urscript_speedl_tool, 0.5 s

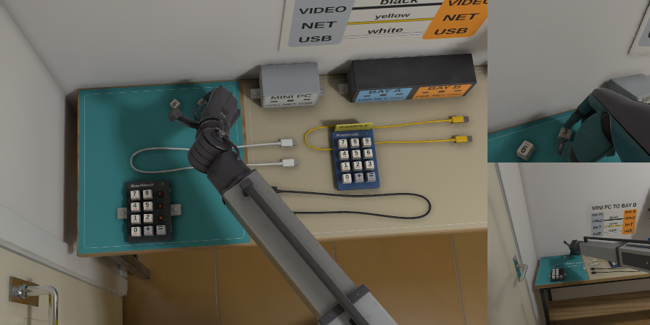R -78 1312 516, -41 85 32, 61 0 79, 0, tips 15 34 121, 16 64 122, 7 33 77, -8 29 70, -17 31 62. Base. Camera 1340, 1 96 28, 100 -1 0

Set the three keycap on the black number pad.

speedl(in_tool([-0.018, -0.155, -0.094, 0.43, -0.03, -0.30]), a=5)
rq_move(255)
set_thumb([0.000, 0.002, -0.001])
set_index([0.000, -0.002, -0.001])
set_middle([0.000, 0.000, 0.000])
set_ring([0.001, -0.001, -0.002])
set_little([0.000, 0.000, 0.000])
set_base([0.000, 0.000, 0.000])
